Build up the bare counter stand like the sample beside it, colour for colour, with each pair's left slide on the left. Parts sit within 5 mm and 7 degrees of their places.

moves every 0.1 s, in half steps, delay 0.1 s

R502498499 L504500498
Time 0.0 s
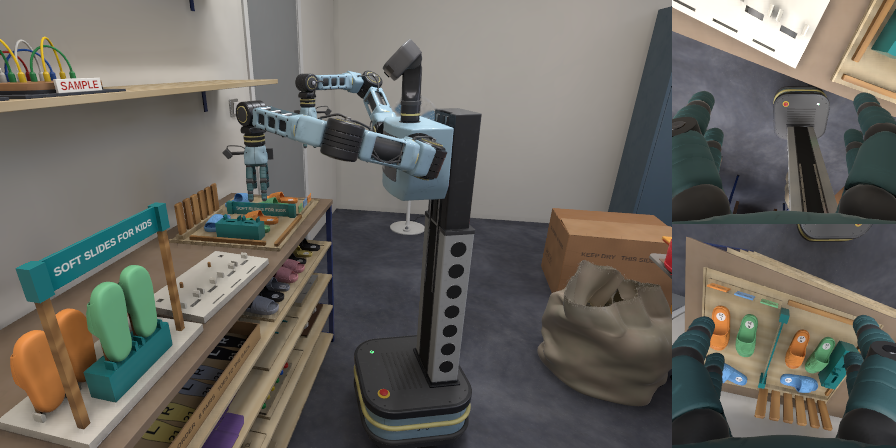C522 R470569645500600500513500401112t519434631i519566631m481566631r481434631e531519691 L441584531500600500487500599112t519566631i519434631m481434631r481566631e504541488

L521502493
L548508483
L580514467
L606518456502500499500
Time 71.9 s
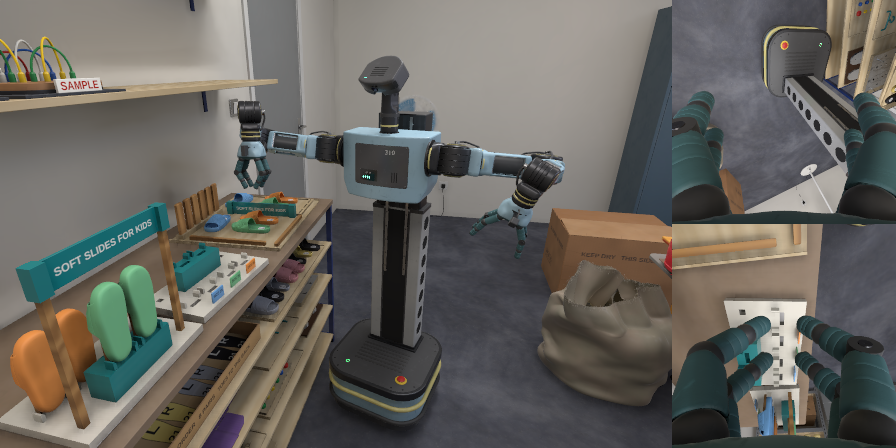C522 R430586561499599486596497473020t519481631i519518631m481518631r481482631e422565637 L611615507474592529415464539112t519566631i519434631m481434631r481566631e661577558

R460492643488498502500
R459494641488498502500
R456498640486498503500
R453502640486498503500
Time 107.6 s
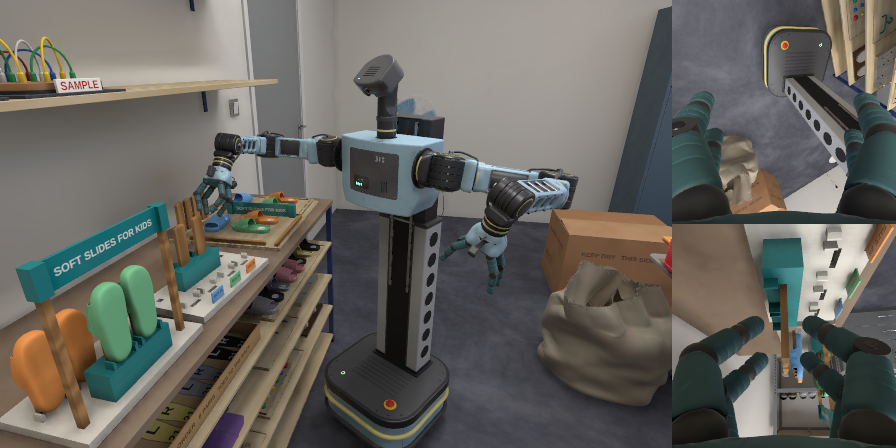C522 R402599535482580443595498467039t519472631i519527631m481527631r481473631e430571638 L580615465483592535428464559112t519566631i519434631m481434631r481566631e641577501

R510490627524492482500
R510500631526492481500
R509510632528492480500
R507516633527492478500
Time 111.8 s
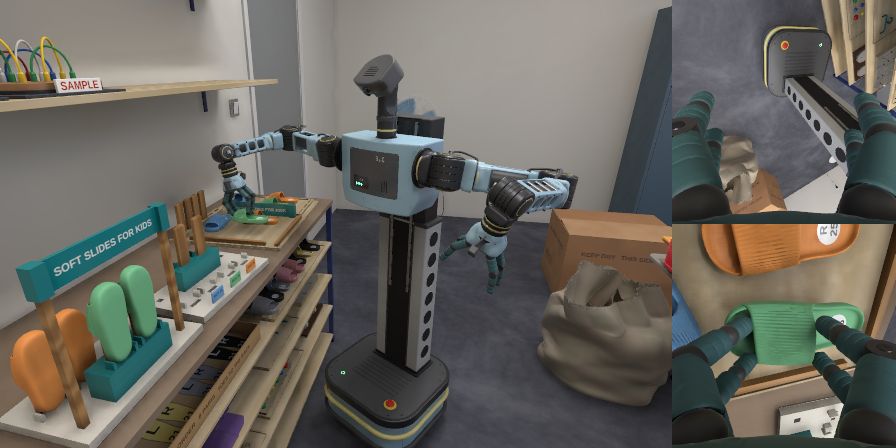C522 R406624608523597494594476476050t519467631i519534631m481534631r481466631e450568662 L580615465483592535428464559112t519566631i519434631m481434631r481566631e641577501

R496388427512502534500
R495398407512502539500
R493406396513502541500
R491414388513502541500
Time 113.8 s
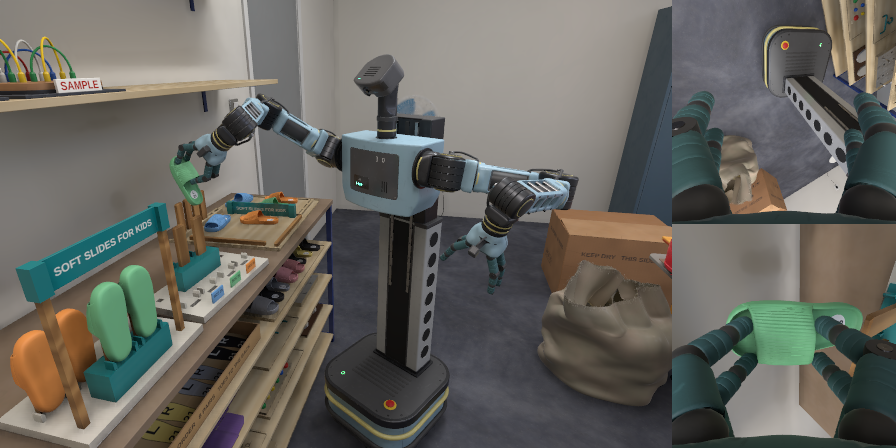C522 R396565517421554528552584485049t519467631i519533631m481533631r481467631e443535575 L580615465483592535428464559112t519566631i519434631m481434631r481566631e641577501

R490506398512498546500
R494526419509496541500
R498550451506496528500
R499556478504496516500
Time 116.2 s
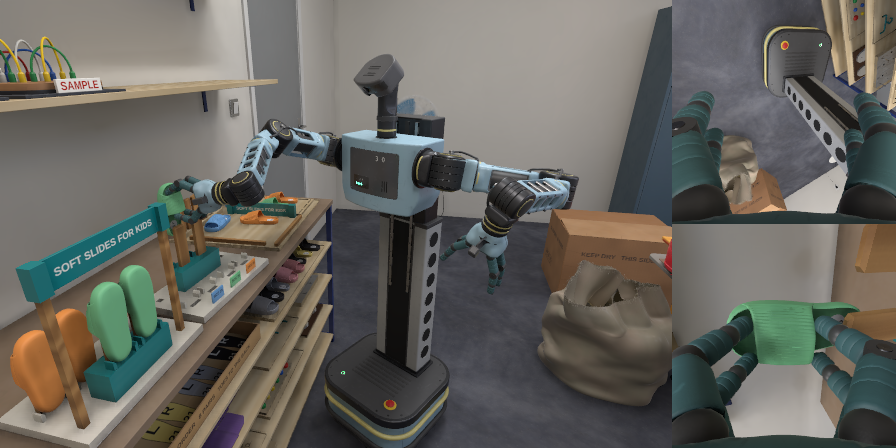C522 R394586499408524531523597492049t519468631i519533631m481533631r481467631e450554556 L580615465483592535428464559112t519566631i519434631m481434631r481566631e641577501

R506572503
R503558505496500500500
R501546506
R499532507495500498500
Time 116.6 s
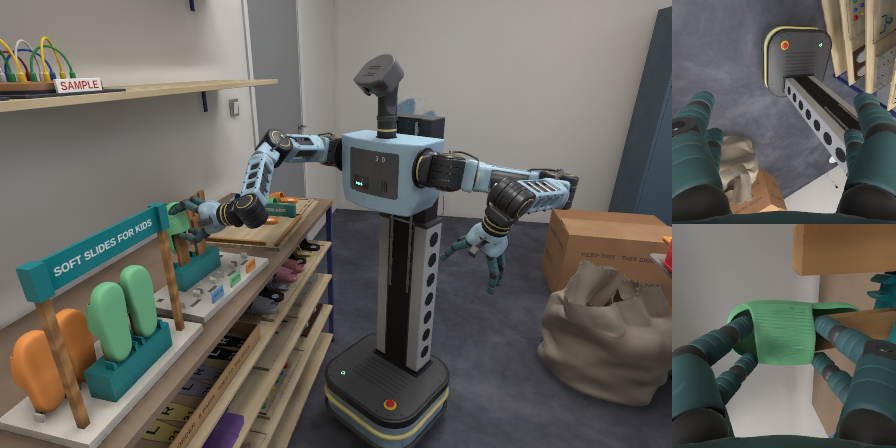C522 R395597499408524531522597492049t519468631i519533631m481533631r481467631e450559554 L580615465483592535428464559112t519566631i519434631m481434631r481566631e641577501

R501522506495500498500i500497500
hold
hold
hold
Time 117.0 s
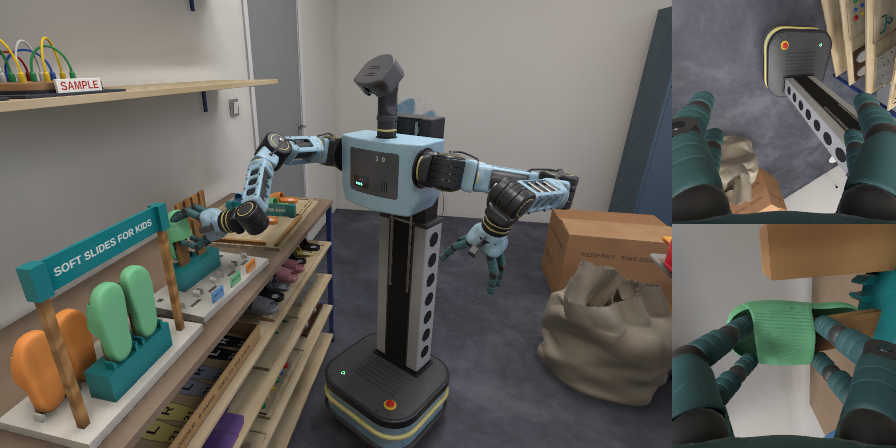C522 R395602499408525530523597489049t519468631i519533631m481533631r481467631e450561554 L580615465483592535428464559112t519566631i519434631m481434631r481566631e641577501

hold
hold
Rt500501500i500498500m500498500
Ri500499500m500499500r500501500
Rt500499500i500501500m500501500r500499500
Rt500498500i500502500m500502500r500498500
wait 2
Rt500494500i500506500m500506500r500494500
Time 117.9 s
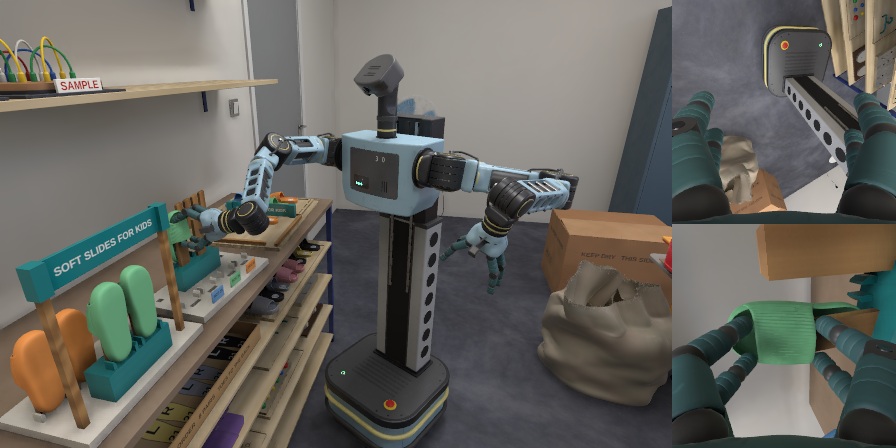C522 R395602499408525530523597489052t519466631i519534631m481535631r481466631e450561554 L580615465483592535428464559112t519566631i519434631m481434631r481566631e641577501

Rm500505500
hold
hold
hold
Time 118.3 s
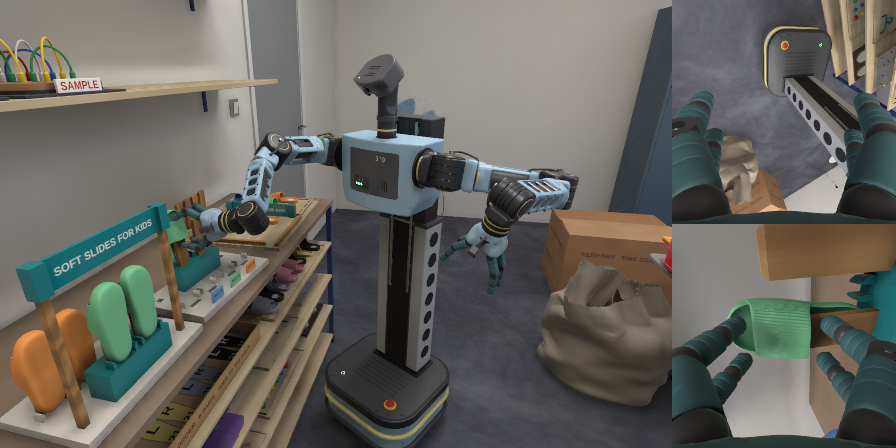C522 R396602499408525530523597489062t519461631i519539631m481539631r481461631e450561554 L580615465483592535428464559112t519566631i519434631m481434631r481566631e641577501

R502500504498498501500
hold
R504500503
R505498502t500498500i500502500m500503500r500497500
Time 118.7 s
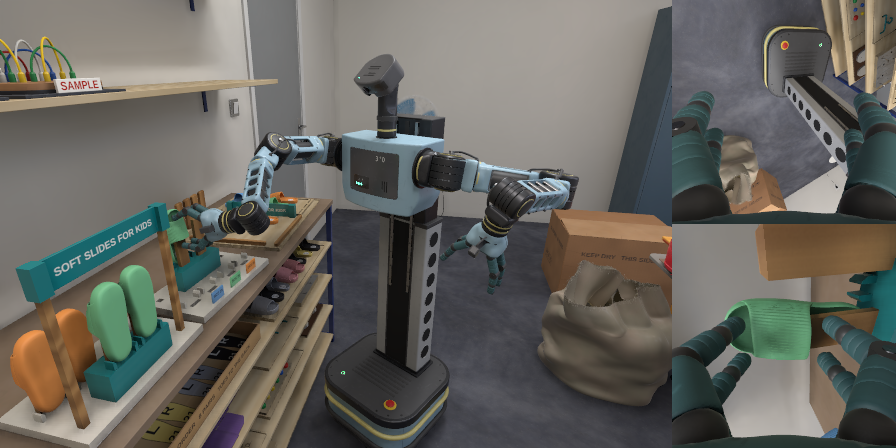C522 R396602499408525529523597489063t519460631i519540631m481540631r481461631e449560555 L580615465483592535428464559112t519566631i519434631m481434631r481566631e641577501

R509498500
R517498498m500502500
R535498492
R557496487499500498500
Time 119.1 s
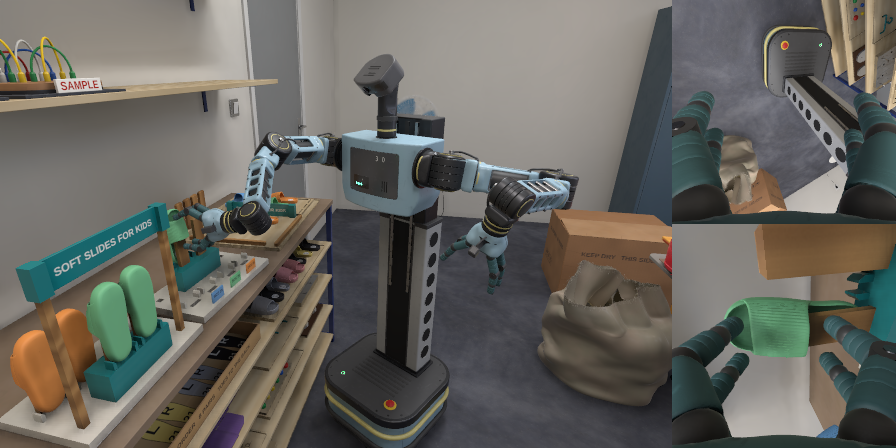C522 R398602498408525529523597488066t519459631i519541631m481542631r481458631e450560554 L580615465483592535428464559112t519566631i519434631m481434631r481566631e641577501

R581488490498500488500
R599480498496500477500
R596476520492500465500
R584474545492500456500e476434543
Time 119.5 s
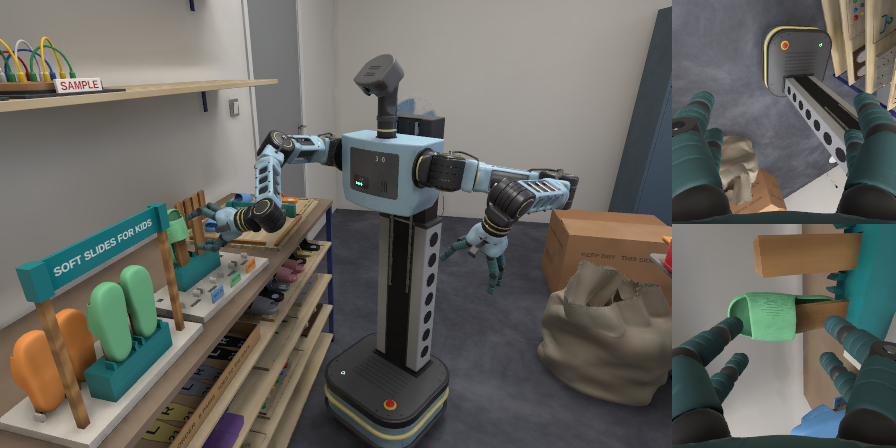C522 R411601496410532528530595487067t519459631i519541631m481542631r481458631e452556554 L580615465483592535428464559112t519566631i519434631m481434631r481566631e641577501

R568476565490498453500e466420562
R556478581491498450500e466412576
R547482590491500450500e462420589
R541486599491500450500e455440600
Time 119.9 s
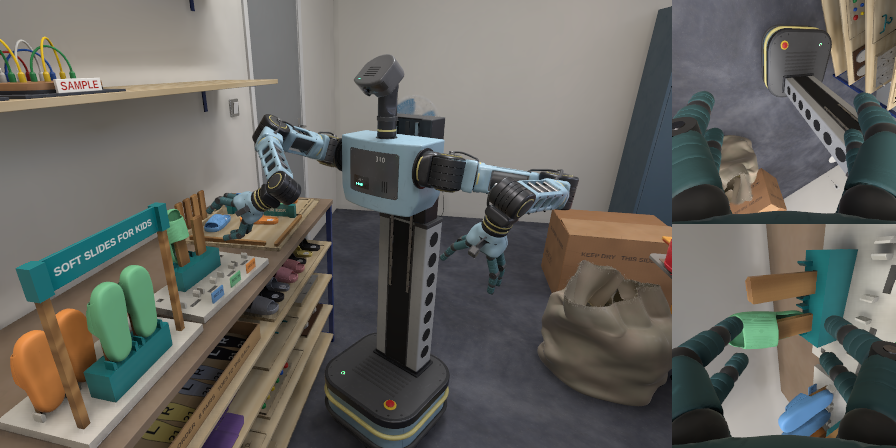C522 R423598506421556524553583484067t519459631i519542631m481542631r481458631e446542566 L580615465483592535428464559112t519566631i519434631m481434631r481566631e641577501

R535488606491500450500
R531490611490500448500
R527492615490498448500
R523492620490498448500
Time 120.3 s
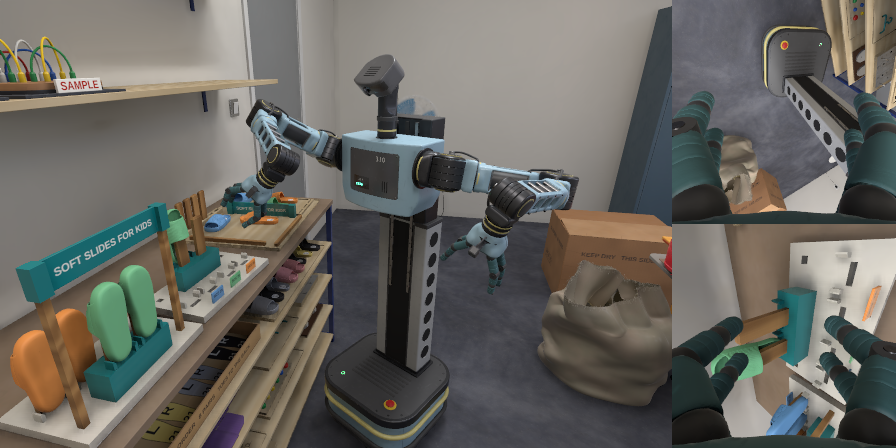C522 R429596523439577519574564480067t519459631i519542631m481542631r481458631e436537586 L580615465482592535428464559112t519566631i519434631m481434631r481566631e641577501

R519494626491498450500
R517496630491498450500
R515498635489498451500
R514500641488498449500
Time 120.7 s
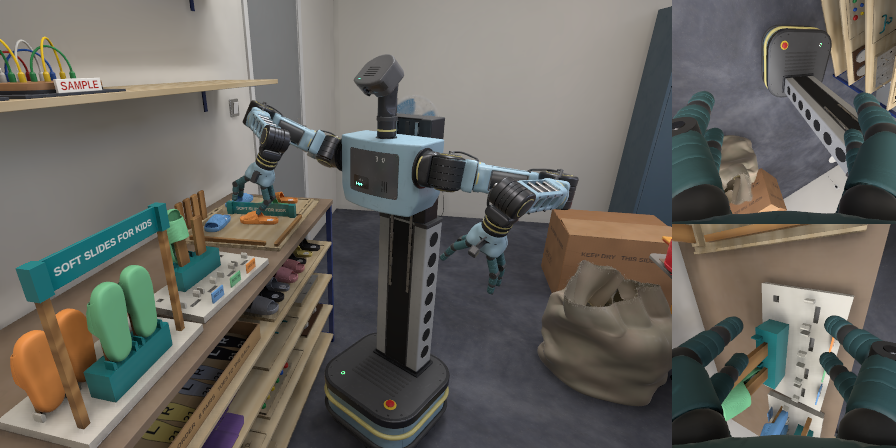C522 R432596540459590514588543479067t519459631i519542631m481542631r481458631e430541605 L580615465482592535428464559112t519566631i519434631m481434631r481566631e641577501

R511502645489496451500
R508504648490496453500
R507506649489496456500
R506508647489496458500
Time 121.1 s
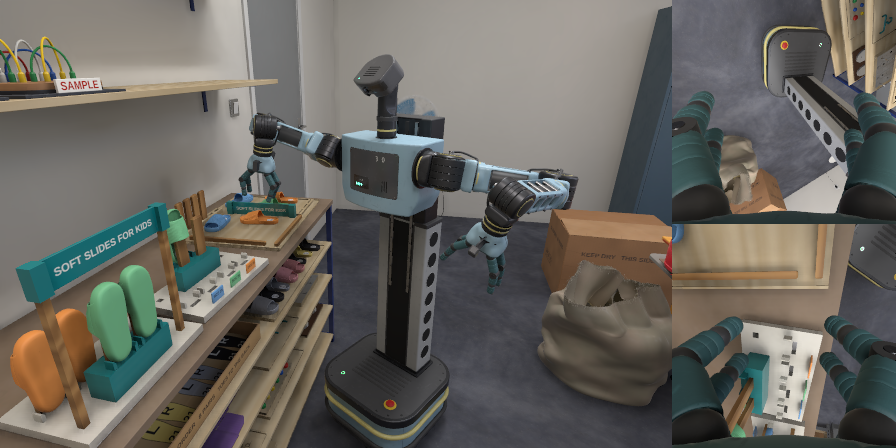C522 R434596566488599506597513479067t519459631i519542631m481542631r481458631e433560641 L580615465482592535428464559112t519566631i519434631m481434631r481566631e641577501

R504510632491498464500
R504510614494498472500
R501510602495498475500e572550568
R500510607495498478500e592520577
